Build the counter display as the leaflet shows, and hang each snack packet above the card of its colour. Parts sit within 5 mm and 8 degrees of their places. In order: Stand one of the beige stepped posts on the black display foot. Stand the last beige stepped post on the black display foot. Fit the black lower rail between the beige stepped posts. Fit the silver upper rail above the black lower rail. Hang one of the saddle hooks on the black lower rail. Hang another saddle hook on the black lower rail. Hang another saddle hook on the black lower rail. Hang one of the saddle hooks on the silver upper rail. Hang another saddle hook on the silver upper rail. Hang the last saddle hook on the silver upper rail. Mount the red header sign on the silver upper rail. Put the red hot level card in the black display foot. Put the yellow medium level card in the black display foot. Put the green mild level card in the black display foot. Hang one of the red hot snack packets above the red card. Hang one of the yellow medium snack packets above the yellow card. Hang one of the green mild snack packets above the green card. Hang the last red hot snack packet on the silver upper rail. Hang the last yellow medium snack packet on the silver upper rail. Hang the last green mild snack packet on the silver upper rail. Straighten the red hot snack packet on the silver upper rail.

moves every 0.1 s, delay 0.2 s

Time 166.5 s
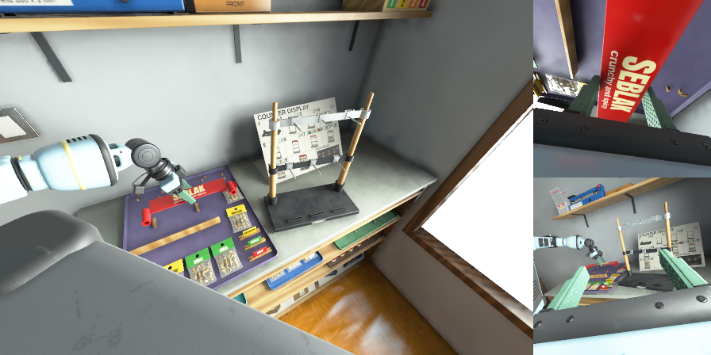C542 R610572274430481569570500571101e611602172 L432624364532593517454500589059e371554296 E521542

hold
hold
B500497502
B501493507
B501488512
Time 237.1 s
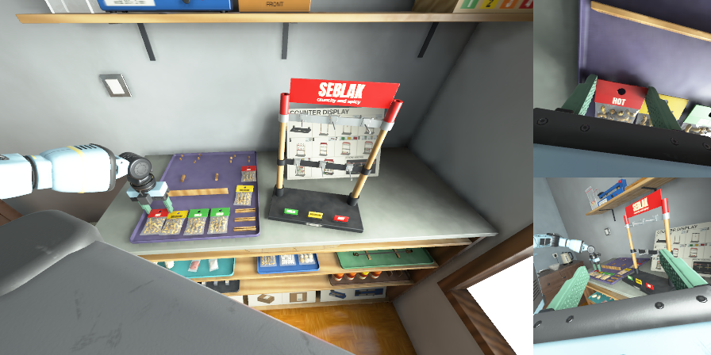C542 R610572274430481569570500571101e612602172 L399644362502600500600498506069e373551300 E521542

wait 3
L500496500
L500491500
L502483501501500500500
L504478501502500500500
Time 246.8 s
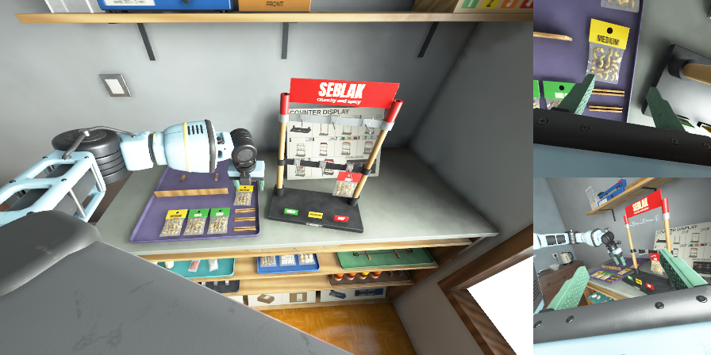C542 R610572274430481569570500571101e612602172 L483622372504597524600497495075e413556326 E521542

L489515515490499501500
L494509508495499501500
hold
L500501500500500500500
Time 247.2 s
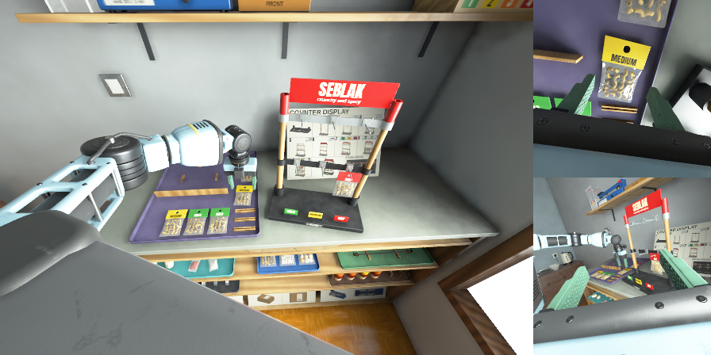C542 R610572274430481569570500571101e611602172 L475632382502600501600498497075e421561327 E521542

hold
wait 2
L500503501
L500507501
L500512500
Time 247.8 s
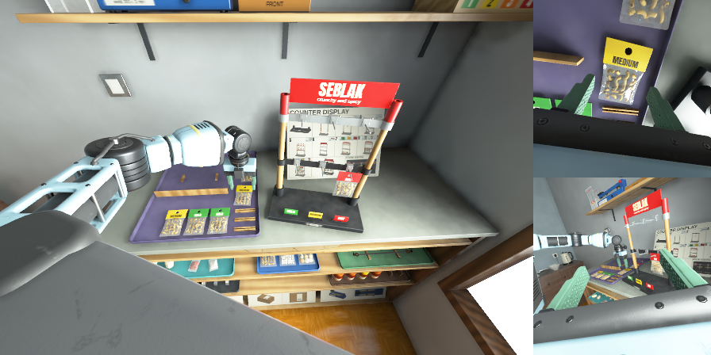C542 R610572274430481569570500571101e612602172 L475632382502600501600498497075e422562327 E521542

L500514500500501501500
L500514500
L499513500
L500512500
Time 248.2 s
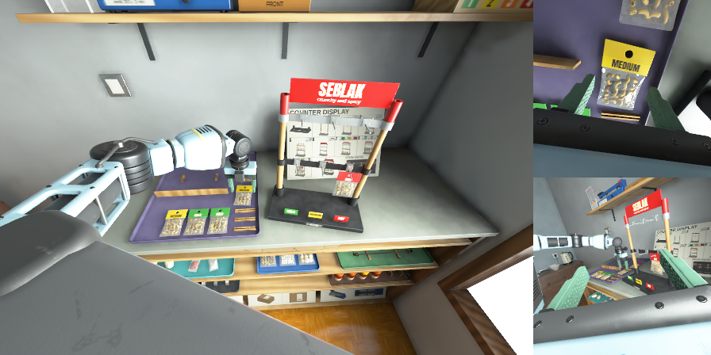C542 R610572274430481569570500571101e612602172 L475637382501600500600499497075e424564327 E521542

L500510500
L500507499
L500504500
L500502500
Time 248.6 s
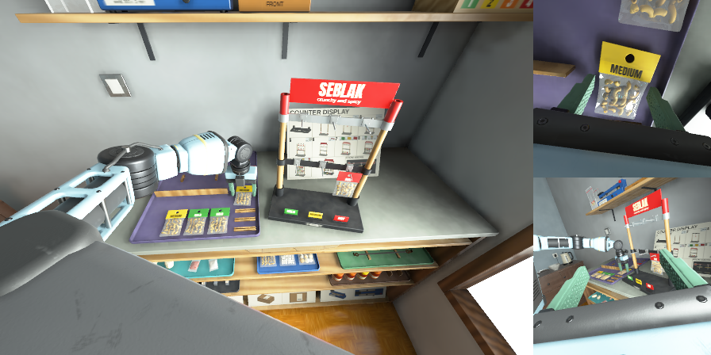C542 R610572274430481569570500571101e612602172 L475642383501600501600499497075e425567327 E521542

hold
L500500500501500500460
L500500500500500500460
L500500500500500500460
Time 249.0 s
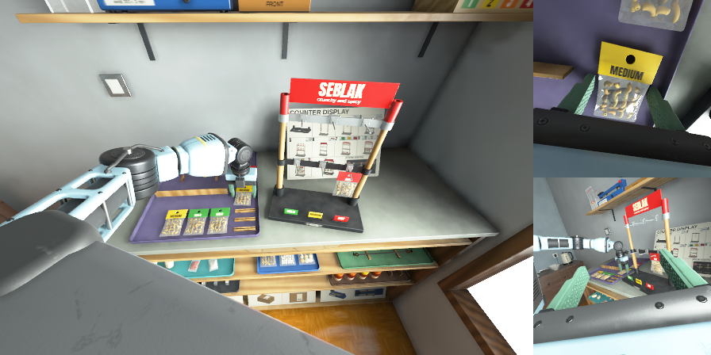C542 R610572274430481569570500571101e612602172 L475643382501600501600499497075e426568327 E521542

L500500500500500500490
L500500500500500500490
L500500500500500500490
hold
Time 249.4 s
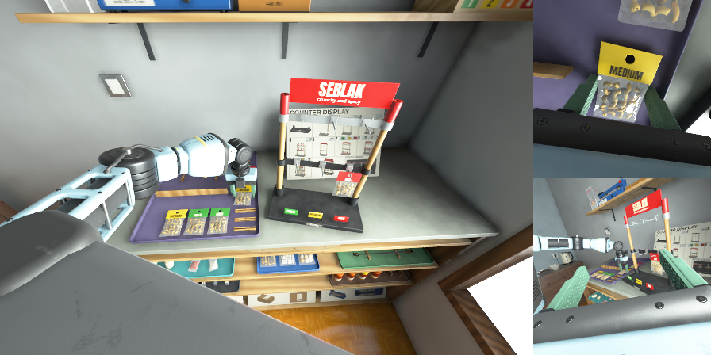C542 R610572274430481569570500571101e611602172 L475643382501600501600499497067e425568327 E521542

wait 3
L500495500e500494501
L500490500
L500482500501500500500
L501478497502500500500
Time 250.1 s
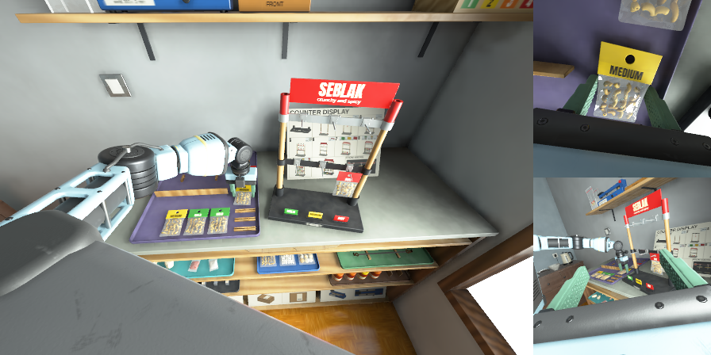C542 R610572274430481569570500571101e612602172 L475643382501600501600499497067e425567327 E521542

L505472493506500499500
L508472486510500499500
L513473480514501498500
L517475475517501498500
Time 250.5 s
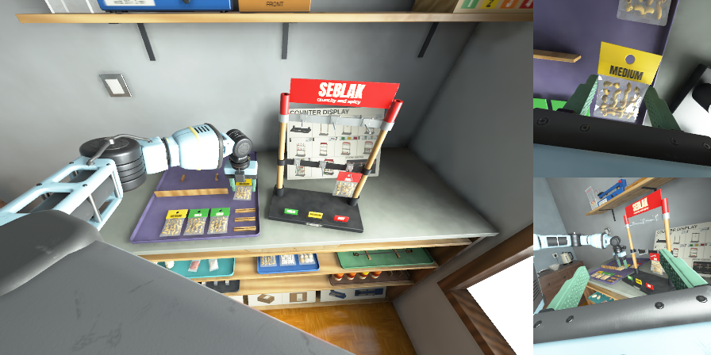C542 R610572274430481569570500571101e612602172 L477632380502600508600499497067e420562327 E521542

L521478472518501498500
L524480471518502498500e496491500
L527483471518502498500
L530485472518501498500
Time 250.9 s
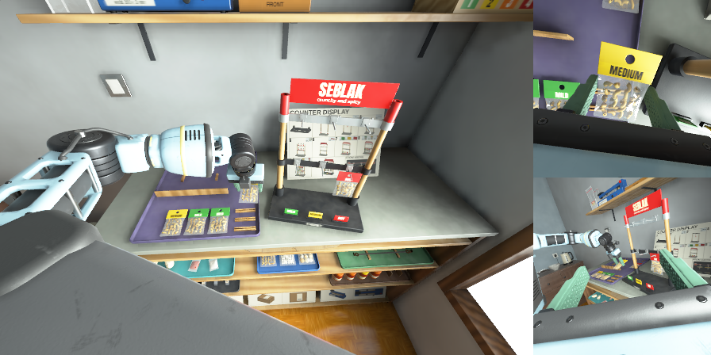C542 R610572275430481569570500571101e612602172 L483622370504595530600497495067e411557325 E521542

L531487473518501498500
L533489474519501498500
L534491476519501499500
L534492478518501499500
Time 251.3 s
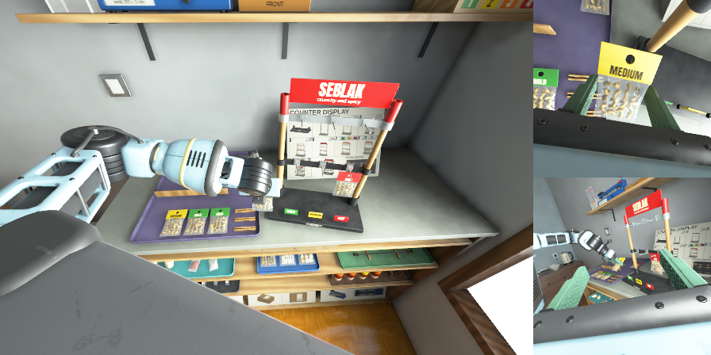C542 R610572274430481569570500571101e612602172 L495615358507583555600496492067e416556327 E521542

L535493482518502498500
L535495485519502498500
L535495488519501498500e547508498
L534495493519501498500
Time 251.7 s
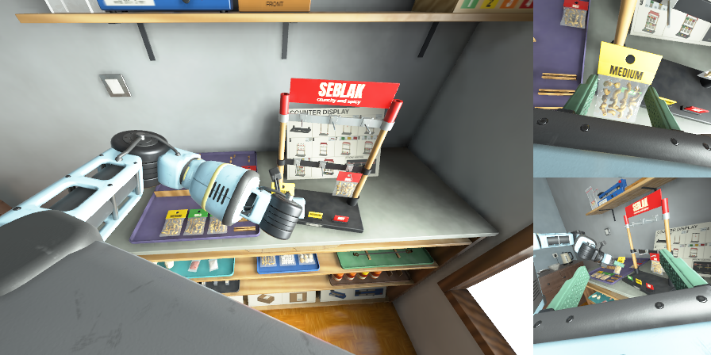C542 R610572274430481569570500571101e612602172 L512612347511562578599497489067e434560329 E521542

L533496499519502498500
L531498504518502498500
L528498511518502499500
L526498517519501499500
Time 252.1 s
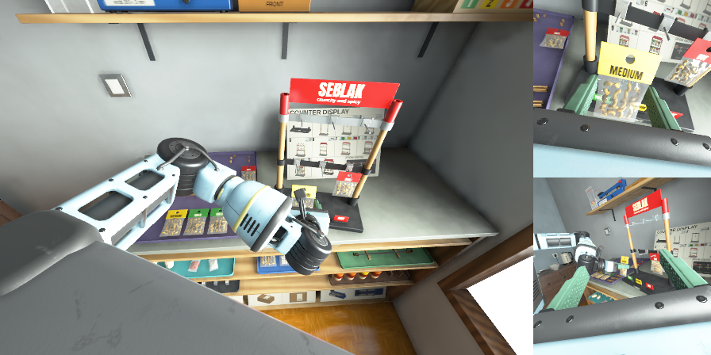C542 R610572274430481569570500571101e611602172 L527610346514536592599498486067e453564327 E521542

L524498522518502498500
L521498525516502498500
L514499522512501499500
L508500516508501499500
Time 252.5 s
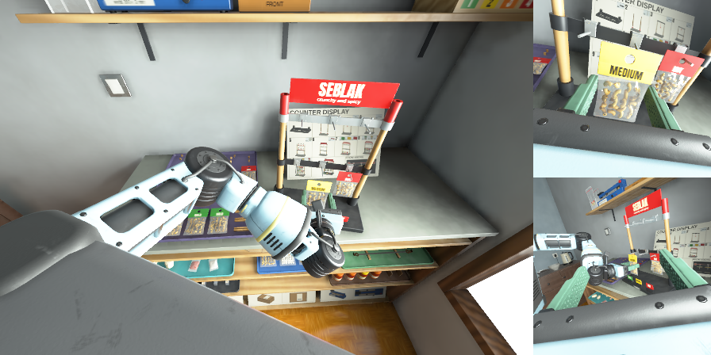C542 R610572274430481569570500571101e611602172 L538609354516509598599500484067e466567323 E521542

L504500508
L501500502
hold
hold
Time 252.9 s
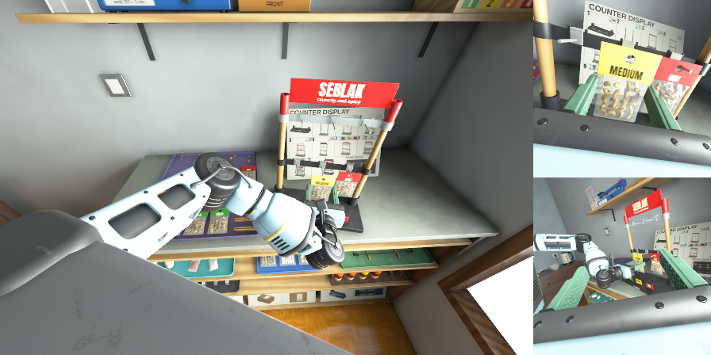C542 R610572274430481569570500571101e612602172 L542609359517499599599500483067e470569321 E521542

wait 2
L500500502501500500500
L500501504501501500500
L500501505501501500500
L500501506501501500500
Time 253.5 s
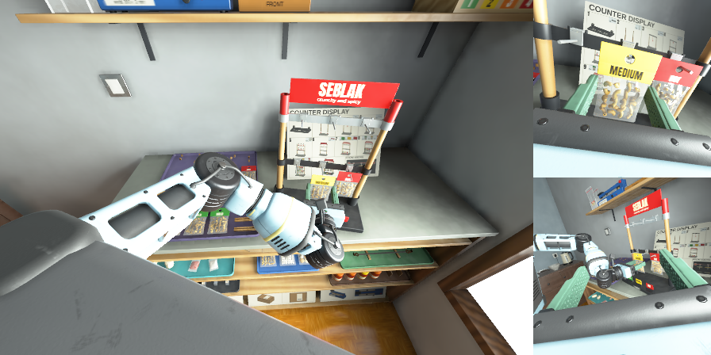C542 R610572274430481569570500571101e612602172 L542609360517499598598500483067e470569321 E521542

L501501506
L501501507
L502500510
L502501512e502497500
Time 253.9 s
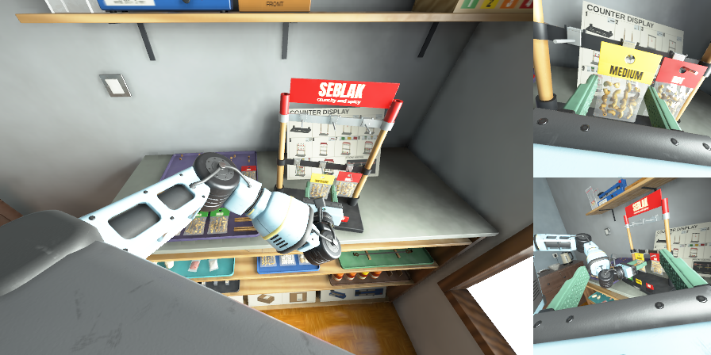C542 R610572274430481569570500571101e612602172 L542609362519498598598501481067e469569321 E521542

L502501512
L502501511
L502502509
L501502505
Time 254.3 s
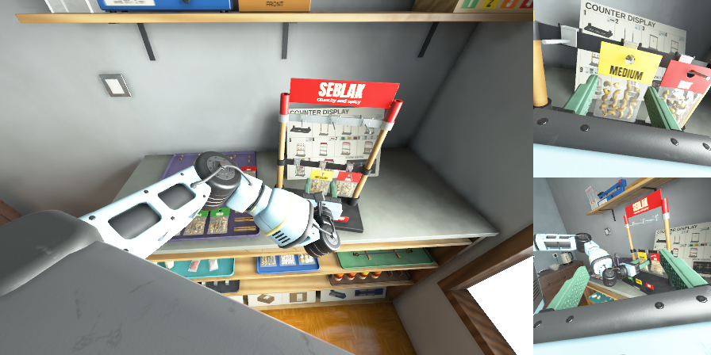C542 R610572274430481569570500571101e612602172 L543609367518498598598500482067e470568321 E521542

L500501502
hold
hold
L500500500500500500510
L500500500500500500508
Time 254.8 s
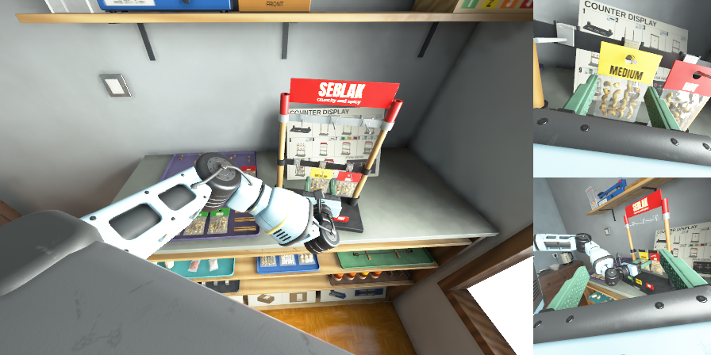C542 R610572274430481569570500571101e612602172 L543610370519498598598500481067e470569321 E521542

hold
hold
L500500499
L500500496
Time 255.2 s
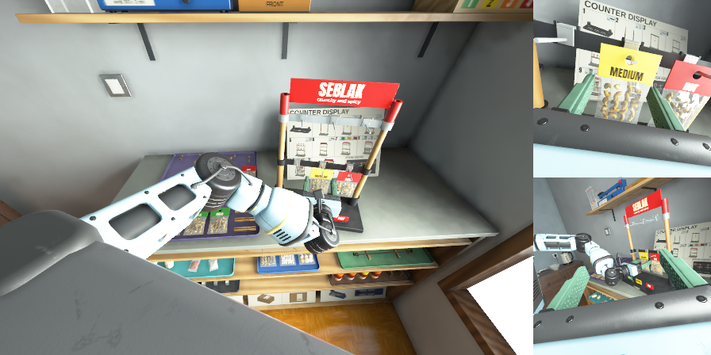C542 R610572274430481569570500571101e612602172 L543610370519498598598500481075e470569321 E521542

L499500491
L496501484
L493501479499500500500
L489502478495499500500
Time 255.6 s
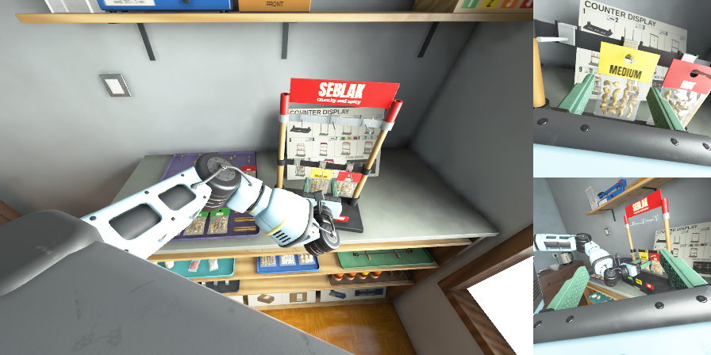C542 R610572274430481569570500571101e612602172 L543610369519498598598500481075e470569321 E521542

L484502479491498500500
L477503482487498501500e481492509
L471505486484498501500e474490511
L466504490483497501500e467490511
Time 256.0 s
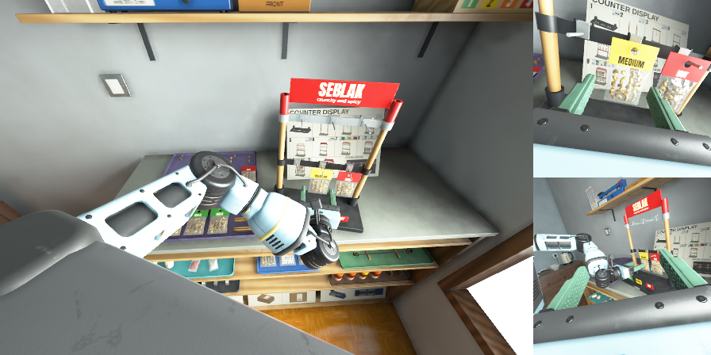C542 R610572274430481569570500571101e611602172 L538611358518505598598499482075e466569323 E521542

L461504492483497501500e461490510
L458503496483498501500
L455503499482498501500
L453503501482497501500
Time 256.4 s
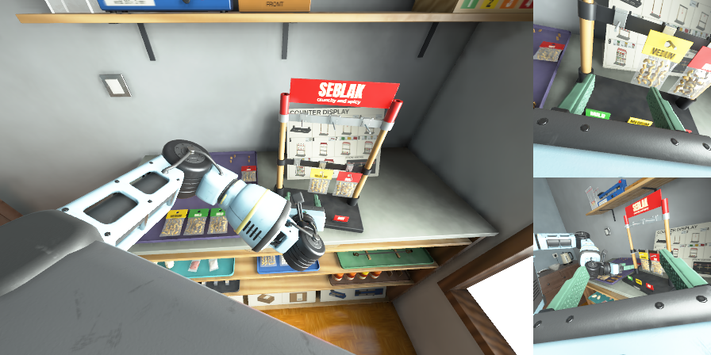C542 R610572275430480569570500571101e612602172 L524613353514529595599497486075e452564327 E521542

L452502503482497501500
L450503505482498501500
L449503506482498501500
L448503507483497501500e444482486
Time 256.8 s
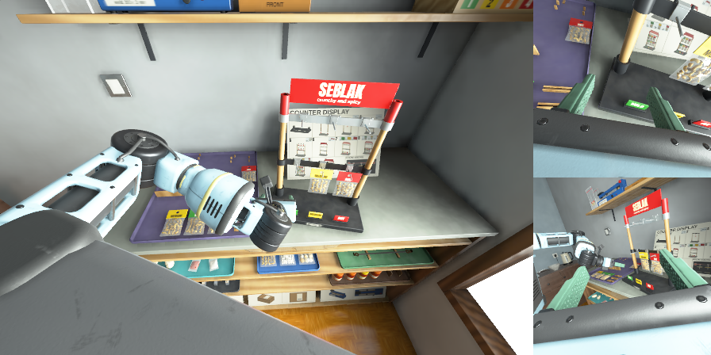C542 R610572275430481569570500571101e612602172 L503614353511554584599495490075e429559329 E521542

L449504508483498501500
L450506508482498501500
L450506509482498501500
L451508509482498501500
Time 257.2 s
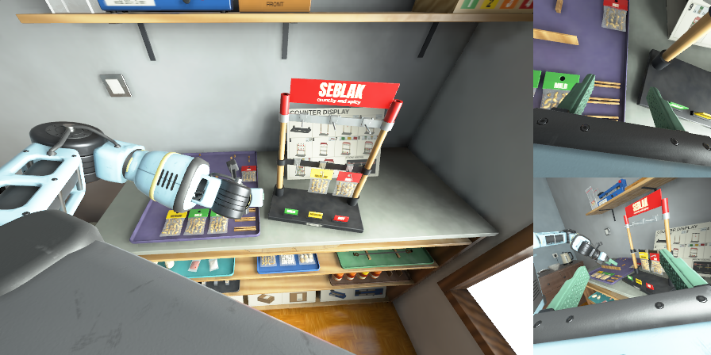C542 R610572274430481569570500571101e612602172 L481615355508574567600494495075e404552323 E521542

L453510508482497501500
L456511507482497502500
L459513507482498502500
L463515505482498501500
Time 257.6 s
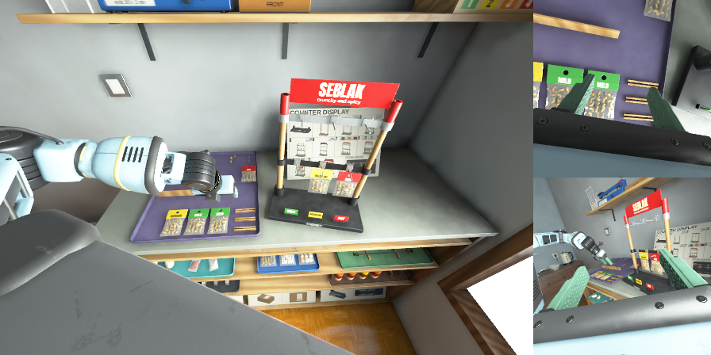C542 R610572275430481569570500571101e612602172 L462618358506588547600494499075e387549313 E521542

L466517503483498501500
L471519502483498501500
L477519501484498501500e506501505
L485515500488499501500
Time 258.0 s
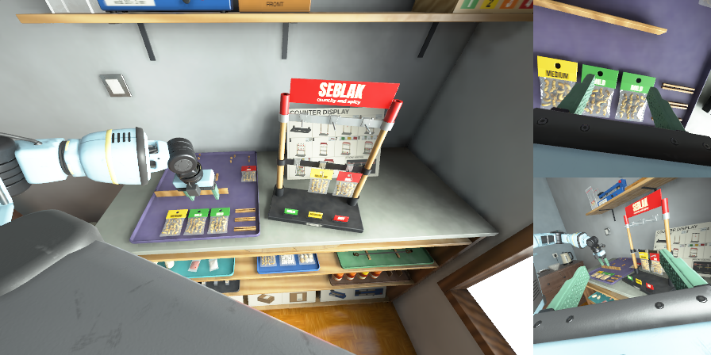C542 R610572275430481569570500571101e612602172 L445624361504597522600496504075e382549308 E521542

L491510500493499501500
L495506499496500501500
L498501499499500500500
L500500500
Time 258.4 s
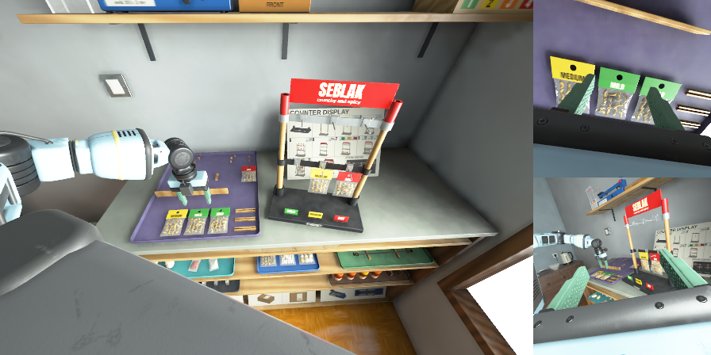C542 R610572275430481569570500571101e612602172 L436632362502600501600498507075e384551311 E521542

hold
hold
hold
L500503500
L500507500500500501500
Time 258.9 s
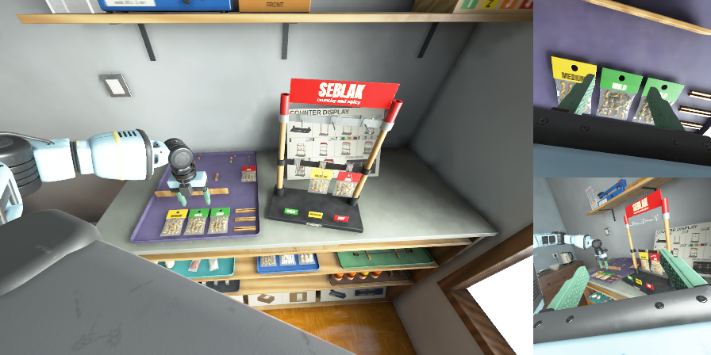C542 R610572275430481569570500571101e612602172 L435632362502600500600498507075e384551311 E521542

L500512499
L501515499
L500516499500501501500
L500514500
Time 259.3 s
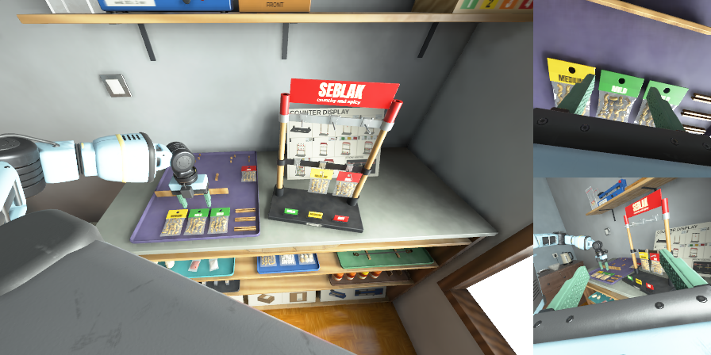C542 R610572275430481569570500571101e612602172 L436636362501600500600499507075e385552311 E521542

L500512500
L500509500
L500507500
L500505499
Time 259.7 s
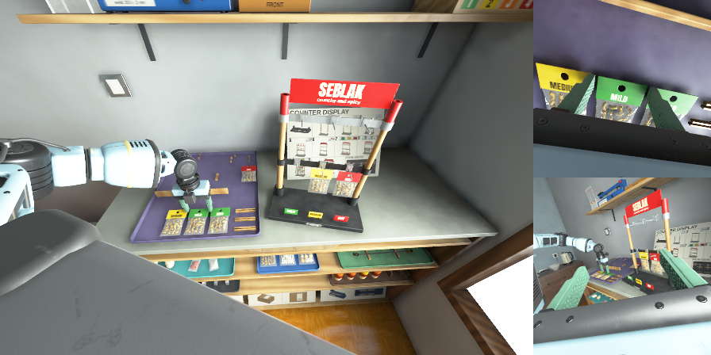C542 R610572275430481569570500571101e612602172 L436642362501600500600499506075e387554312 E521542

hold
hold
L500501500500500500460
L500501500500500500460
